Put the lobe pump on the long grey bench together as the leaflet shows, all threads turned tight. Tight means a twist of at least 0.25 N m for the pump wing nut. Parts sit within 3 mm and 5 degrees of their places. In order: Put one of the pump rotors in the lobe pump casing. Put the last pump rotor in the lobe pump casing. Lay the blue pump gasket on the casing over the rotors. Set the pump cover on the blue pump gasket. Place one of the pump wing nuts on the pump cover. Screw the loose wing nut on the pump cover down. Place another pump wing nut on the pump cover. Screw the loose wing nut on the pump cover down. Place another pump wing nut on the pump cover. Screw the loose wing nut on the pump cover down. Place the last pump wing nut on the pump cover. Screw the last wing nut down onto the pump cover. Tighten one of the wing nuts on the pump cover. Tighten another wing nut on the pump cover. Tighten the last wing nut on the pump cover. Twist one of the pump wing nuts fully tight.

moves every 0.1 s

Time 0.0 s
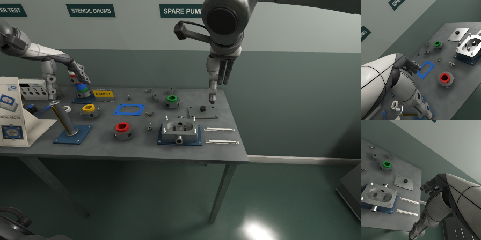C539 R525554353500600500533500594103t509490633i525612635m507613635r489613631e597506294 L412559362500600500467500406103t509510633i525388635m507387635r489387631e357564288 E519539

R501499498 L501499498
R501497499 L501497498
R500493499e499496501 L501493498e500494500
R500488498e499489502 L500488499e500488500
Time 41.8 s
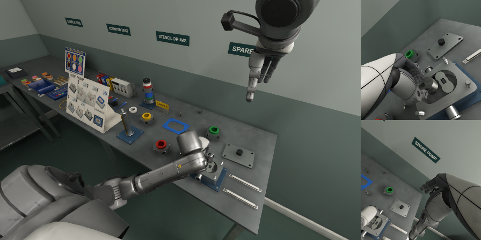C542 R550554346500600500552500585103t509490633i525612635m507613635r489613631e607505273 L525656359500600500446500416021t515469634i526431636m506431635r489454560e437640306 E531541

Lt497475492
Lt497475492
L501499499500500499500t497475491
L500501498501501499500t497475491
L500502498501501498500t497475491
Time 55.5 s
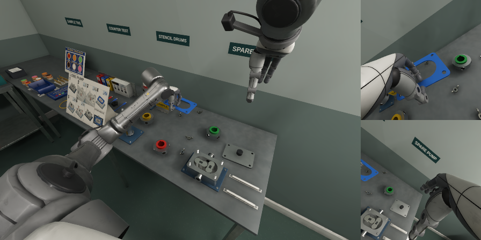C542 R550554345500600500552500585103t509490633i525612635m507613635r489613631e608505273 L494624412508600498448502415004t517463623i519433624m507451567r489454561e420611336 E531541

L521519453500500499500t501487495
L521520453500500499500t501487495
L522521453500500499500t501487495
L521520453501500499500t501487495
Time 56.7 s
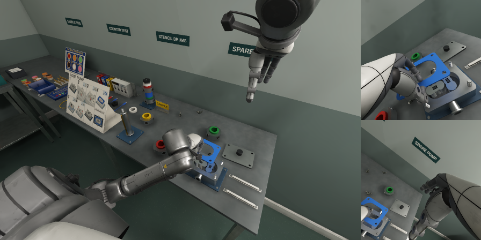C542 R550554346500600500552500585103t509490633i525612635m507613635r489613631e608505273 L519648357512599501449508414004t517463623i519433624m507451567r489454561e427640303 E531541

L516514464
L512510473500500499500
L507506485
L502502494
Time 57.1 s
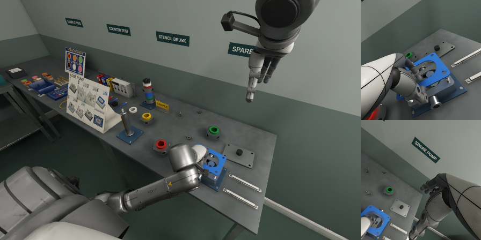C542 R550554346500600500552500585103t509490633i525612635m507613635r489613631e607505273 L524654346513599502449509414004t517463622i519433624m507451567r489454561e430644295 E531541

hold
hold
hold
L500506498498500499500e497499500
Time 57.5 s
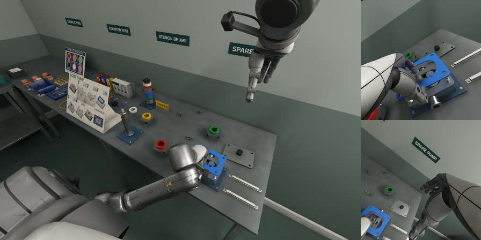C542 R550554346500600500552500585103t509490633i525612635m507613635r489613631e608505273 L524654346514599501449508414004t517463623i519433624m507451567r489454561e430644294 E531541

L500513498497499498500e495500497
L499510498e497501497
Le500501499
L500499499
hold
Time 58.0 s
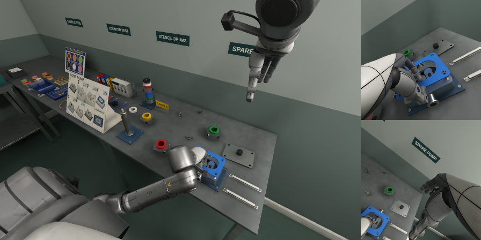C542 R550554346500600500552500585103t509490633i525612635m507613635r489613631e608505273 L524657345515599499450507414004t517463622i519433624m507451567r489454561e429644293 E531541

hold
hold
L500499498499500500500
L500500498
L500501499
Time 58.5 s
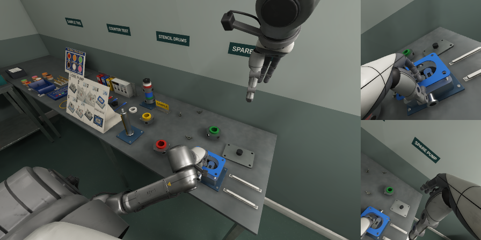C542 R550554346500600500552500585103t509490633i525612635m507613635r489613631e608505273 L524657345515599498450506414004t517463622i519433624m507451567r489454561e429644293 E531541

L500501499
L500501499
L500502498
L500503498
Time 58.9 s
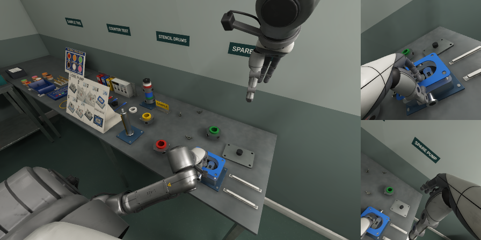C542 R550554346500600500552500585103t509490633i525612635m507613635r489613631e607505273 L524659345515599498450506414004t517463622i519433624m507451567r489454561e429644293 E531541

L500502499
L500501499t502488496i502515492
hold
hold
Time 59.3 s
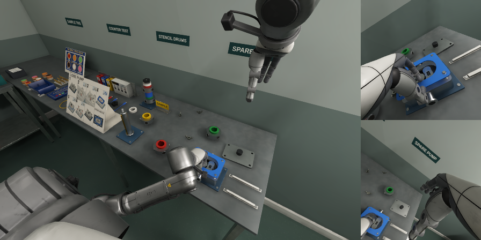C542 R550554346500600500552500585103t509490633i525612635m507613635r489613631e607505273 L524659345515599498450506414004t517463623i519433624m507451567r489454561e428644292 E531541

hold
L500500499
L500502499
L500504498
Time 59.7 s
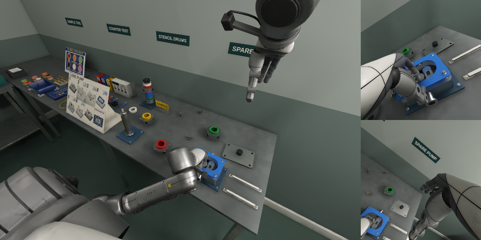C542 R550554346500600500552500585103t509490633i525612635m507613635r489613631e607505273 L524660345515599498450506414005t517463623i519434624m507451567r489454561e428644292 E531541

L500504498
L500504498
L500504498
L500505498
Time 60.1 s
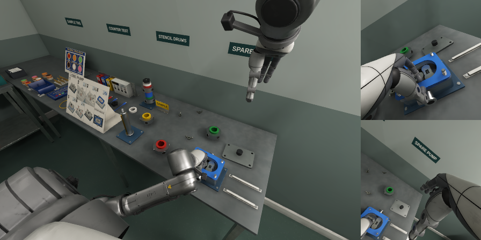C542 R550554346500600500552500585103t509490633i525612635m507613635r489613631e607505273 L524663345515599498450506414005t517464623i519434624m507451567r489454561e428645291 E531541

L500505498
L500505498
L500505497
L500504497t502486494
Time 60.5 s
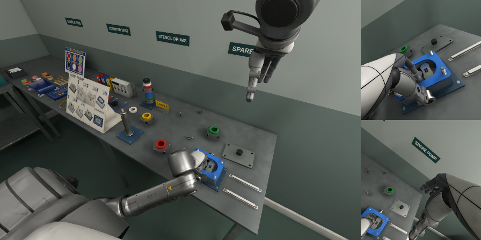C542 R550554346500600500552500585103t509490633i525612635m507613635r489613631e607505273 L524665345515599498450506414005t517464623i519434623m507451567r489454561e427645290 E531541

hold
hold
hold
L500499499
hold
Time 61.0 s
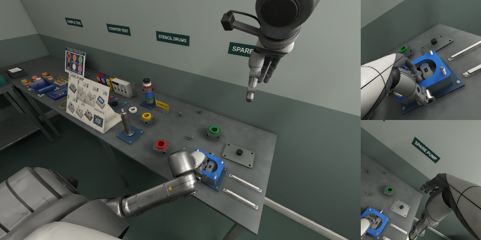C542 R550554346500600500552500585103t509490633i525612635m507613635r489613631e607505273 L524665345515599498450506414005t517464623i519434623m507451567r489454561e427645290 E531541

hold
hold
Lt501491497i501508496
Lt500499500i500502500
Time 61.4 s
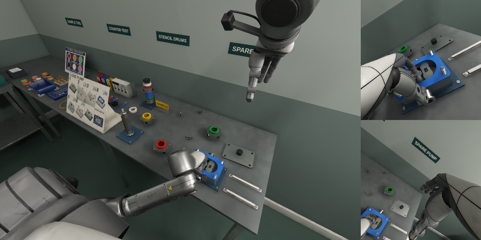C542 R550554346500600500552500585103t509490633i525612635m507613635r489613631e608505273 L524665346515599498450506414005t517464623i519434624m507451567r489454561e428645290 E531541

Lt500501500i500499500
hold
Lt500502500i500498500
Lt499505500i499496500m500501505r500502504
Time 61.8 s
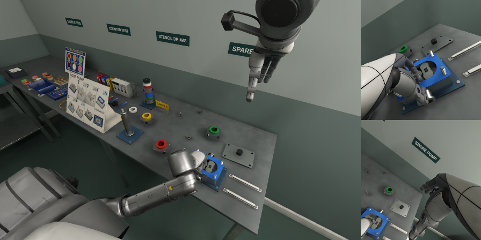C542 R550554346500600500552500585103t509490633i525612635m507613635r489613631e608505273 L524665346515599498450506414007t517465623i519432624m507451568r489454561e428645290 E531541

Lt499507499i499494500m500502508r500503507
Lt499505499i499496500m500502508r500502507
Lm500500506r500501506
Lm500500505
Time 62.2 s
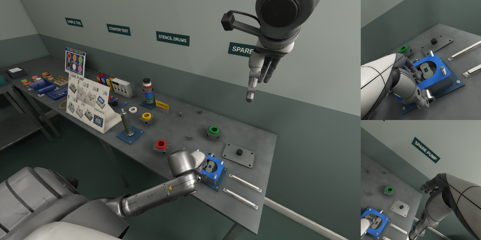C542 R550554346500600500552500585103t509490633i525612635m507613635r489613631e607505273 L524665346515599498450506414014t516471622i518428624m507453577r489457570e427645290 E531541

Lr500500502
Lr500500501
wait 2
L500488498
L499475497
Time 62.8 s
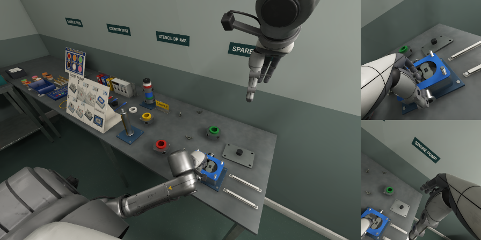C542 R550554346500600500552500585103t509490633i525612635m507613635r489613631e608505273 L524663345515599498450506414014t516471622i518427624m507453580r489457571e428645291 E531541

L499465498
L500461499
L501463499
L501469499
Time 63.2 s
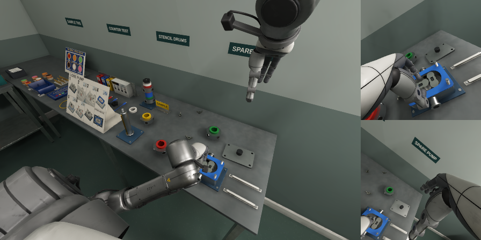C542 R550554346500600500552500585103t509490633i525612635m507613635r489613631e608505273 L524648345516599498450506414014t516471622i518427624m507453580r489457571e432644297 E531541

L500482499
L500493498
hold
hold
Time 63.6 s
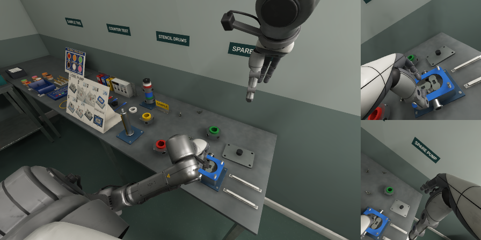C542 R550554346500600500552500585103t509490633i525612635m507613635r489613631e607505273 L524644345515599498450506414014t516471622i518427624m507453580r489457571e434643299 E531541

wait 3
L501500499
hold
hold
L500499499
hold
Lt500500501i500499501m500500501
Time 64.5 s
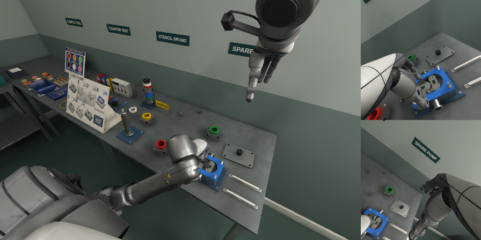C542 R550554346500600500552500585103t509490633i525612635m507613635r489613631e607505273 L524644345515599498450506414014t516471622i518427624m507453580r489457571e434643299 E531541

Lt498506507i499490508m499499510
Lt496520512i502476512m498486536
Lt494532510i506467509m499455551
Lt495529503i505474502m499440540
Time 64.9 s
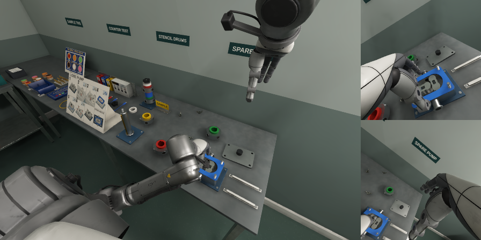C542 R550554346500600500552500585103t509490633i525612635m507613635r489613631e607505273 L524644345515599498450506414071t511497636i521395637m505425629r489457571e434643299 E531541

Li506491499m502457516
Lt499509498i504496499m502477501
Lm501490500
hold
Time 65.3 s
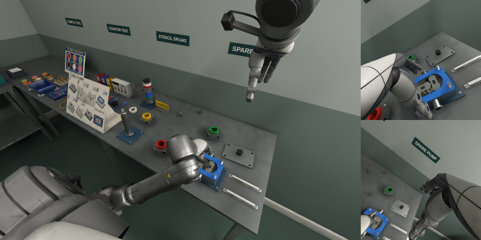C542 R550554346500600500552500585103t509490633i525612635m507613635r489613631e607505273 L524644345515599498450506414103t509510633i526388635m507389635r489457571e434643299 E531541

L504499499t501496500i500503500m500505500
L518500502500502501500t501492501i500507501m500510500
L533502505501505502500t502490501i500509500m500511500
L546503507501506502500t502490500i500509500m500510500
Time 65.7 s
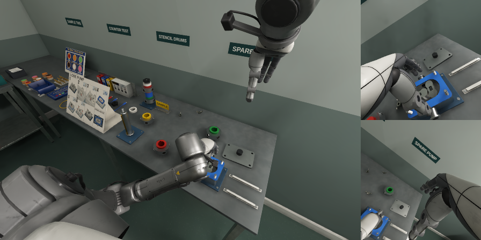C542 R550554346500600500552500585103t509490633i525612635m507613635r489613631e608505273 L534645347513599498446505416086t510501634i526397636m506399635r489457571e440643303 E531541

L553503507501507502500t502490500i500510500m500510500e541492524
L556502508501508502500t502490500i500510500m500511500e542489525
L555502508501508502500t502490500i500510500m500511500e542487522
L555502510501508502500t502489500i500510500m500511500e543485520
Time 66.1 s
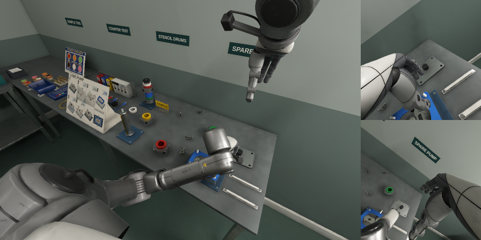C542 R550554346500600500552500585103t509490633i525612635m507613635r489613631e607505273 L556647351509600497437503423059t512488634i526410636m506413635r489457571e458639312 E531541

L552503514501509502500t502490500i500510500m500505500e540482521
L547503524502511502500t501491500i500506500m500505500e535478525
L540503534502513502500t500498500i500505500m500504500e529474529
L529502543502513502500t500498500i500504500e522471531
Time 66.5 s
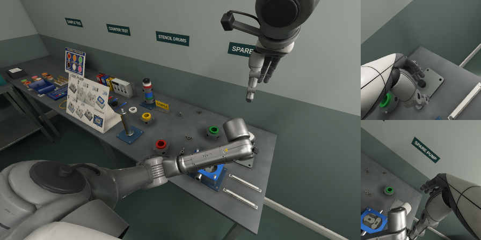C542 R550554346500600500552500585103t509490633i525612635m507613635r489613631e607505273 L575649363503600498424501434043t514479634i526419636m506420635r489457571e473629323 E531541

L520502546502513502500t500498500
L514501540502511502500t500491499i500505499m500504499r500499498
L509499529502508501500t500499500i500501500m501500500r500500501
L504498515502504500500m500499500r500500501
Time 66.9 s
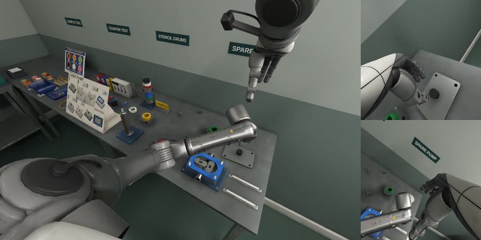C542 R550554345500600500552500585103t509490633i525612635m507613635r489613631e607505272 L581649377499600499416499446036t514475634i526422635m507422635r489457571e479618332 E531541

hold
L499499500
hold
L499502499
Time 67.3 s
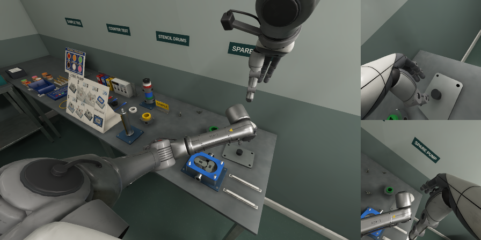C542 R550554346500600500552500585103t509490633i525612635m507613635r489613631e607505273 L581650378500600500416500446039t514477634i526422636m506421635r489457571e479618333 E531541

L499513499
L499524499
L499532499
L499534499
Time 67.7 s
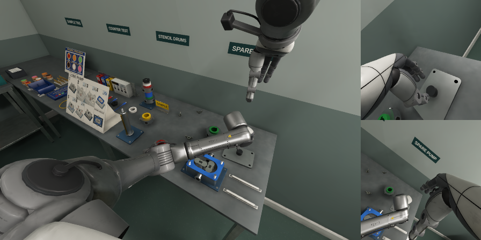C542 R550554346500600500552500585103t509490633i525612635m507613635r489613631e607505273 L581661378500600500416500446039t514477634i526422636m506421635r489457571e479620331 E531541

L500534498
L500532498
L500525499
L499517499
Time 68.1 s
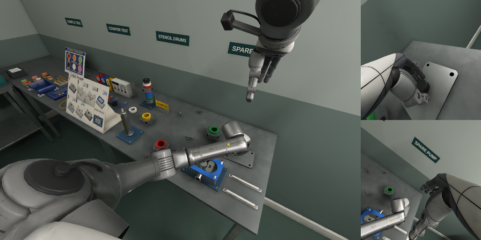C542 R550554346500600500552500585103t509490633i525612635m507613635r489613631e607505273 L581673378500600500416500446039t514477634i526422636m506421635r489457571e480623327 E531541

L499508499
hold
hold
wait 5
Lt500498500i500503500m500502500
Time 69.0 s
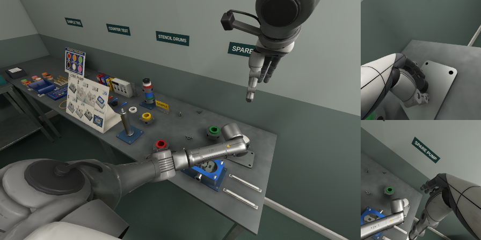C542 R550554346500600500552500585103t509490633i525612635m507613635r489613631e607505273 L581674378500600500416500446039t514477634i526422636m506421635r489457571e480624326 E531541

Lt501495500i500506500m500505500
hold
Lt501496500i500506500m500505500
Lt501497500i500506500m500505500
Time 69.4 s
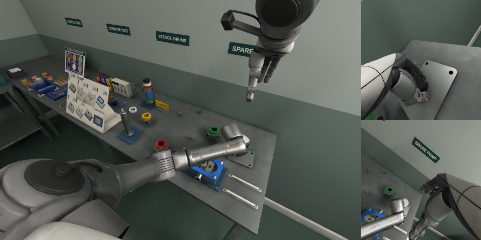C542 R550554346500600500552500585103t509490633i525612635m507613635r489613631e607505273 L581674378500600500416500446028t515473634i526429636m506427635r489457571e480624326 E531541

Lt500501500i500506500m500505500
Li500501499m500505500
Lt500499500i500503499m501500500
Lt501487498i499508498m500505498r500500498
Lt502477494i498513497m500509496r500500497
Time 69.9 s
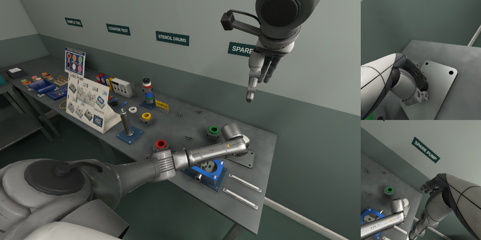C542 R550554346500600500552500585103t509490633i525612635m507613635r489613631e607505273 L581674378500600500416500446024t515472634i526431636m507431635r489456570e480624326 E531541

Lt502479494i498513496m499510496r500500497
L499499498t502479494i498514496m499511496r500500497
Lt502479494r500500497
Lt502478493i497515495r500500497
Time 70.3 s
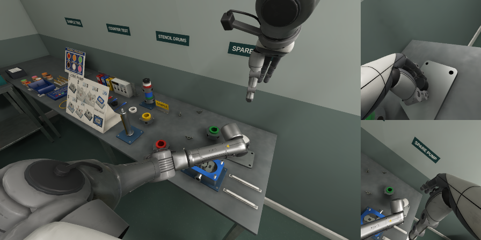C542 R550554346500600500552500585103t509490633i525612635m507613635r489613631e607505273 L580674378500600500416500446023t515471634i527431636m506432635r489456566e480624326 E531541

Lt502475492i497516495m500511495r500500497
Lt502472490i497518494m500513494r500499497
Lt503471490r500499497
L499500498t502471489
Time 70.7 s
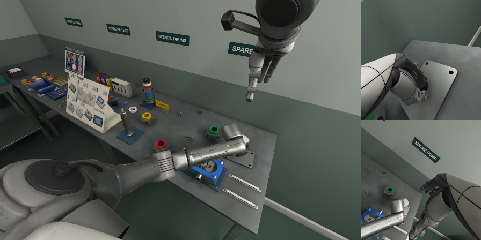C542 R550554345500600500552500585103t509490633i525612635m507613635r489613631e607505273 L580674378500600500416500446022t515470634i527432636m506432635r489455562e480624326 E531541

Lt502471490r500499498
Lt502471490i496519493
Lt502471490r500499499
Lt502471490r500499499
Lt502471490
Lt502471490
Lt502471490
Lt502471490
L500497498t502471490
L500494498t502471490
L500490498500501500500t502471490
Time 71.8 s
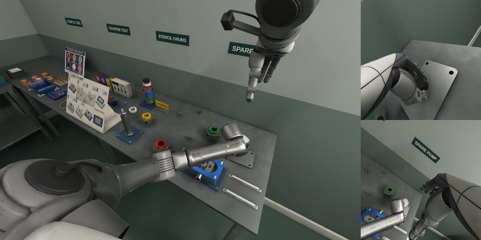C542 R550554345500600500552500585103t509490633i525612635m507613635r489613631e607505272 L580674378500600500416500446022t515470634i527432636m506432635r489454560e480624326 E531541

L500485499t502471490
L500479499t502471490m500512495
L500476499t502471489
L500474498t502471490
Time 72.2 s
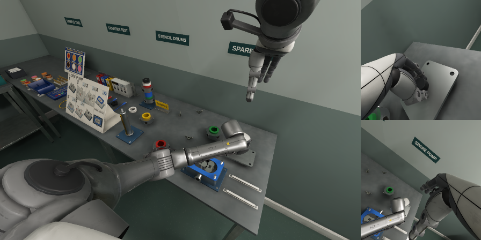C542 R549554345500600500552500585103t509490633i525612635m507613635r489613631e607504272 L580669378500600500415500447022t515471634i527432636m506433635r489454560e479623327 E531541

L499477499t502471490
L500485499t502471490
Lt502471490
Lt502471489
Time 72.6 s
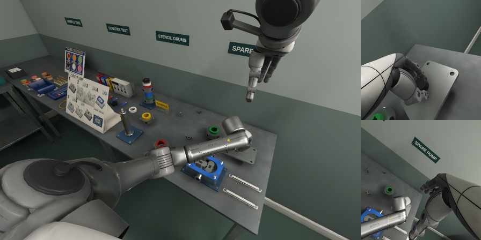C542 R549554345500600500552500585103t509490633i525612635m507613635r489613631e607504272 L580665378500600500416500447022t515471634i527432636m506433635r489454560e479622328 E531541

Lt502471489i495520493
L499491498t502471490
L499478498t502471490
L497465498t502471489
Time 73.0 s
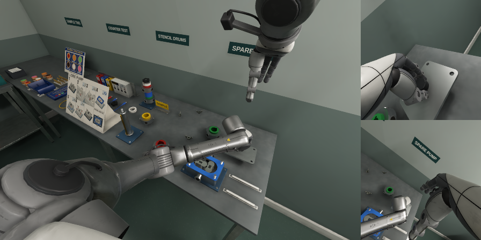C542 R549554345500600500552500585103t509490633i525612635m507613635r489613631e607504272 L580662378500600500416500446022t515471634i526432636m506433635r489454560e478622328 E531541

L490457494t502470489m500511495e492491512
L478459489500501500500t502470489e482496511
L465469484t502471489e470504505
L457480480500502500500t502471489e463509500
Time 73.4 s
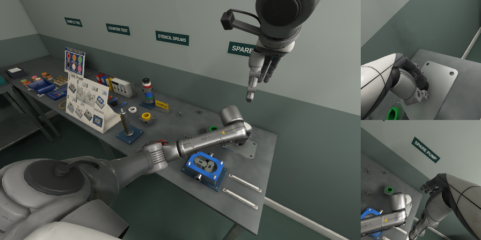C542 R549554345500600500552500585103t509490633i525612635m507613635r489613631e606504272 L572648374501600501415501447022t515471634i526431636m506433635r489454560e470622332 E531541

L453486478t502471489e459510497
L453486478499502501500t502471489e459508496
L454487478499502501500t501471489e460506495
L454488477499502501500t501471489e459505493
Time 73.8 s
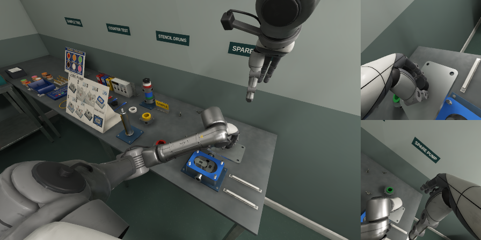C542 R550554345500600500552500585103t509490633i525612635m507613635r489613631e607505272 L553644366501600501414502450022t515471634i526431636m506433635r489454560e452626329 E531541

L454488477499502501500t501471490e459504492
L455489478t501471490e460502492
L460499481500501501500t501471490e462503489
L469511485500501501500t501471490
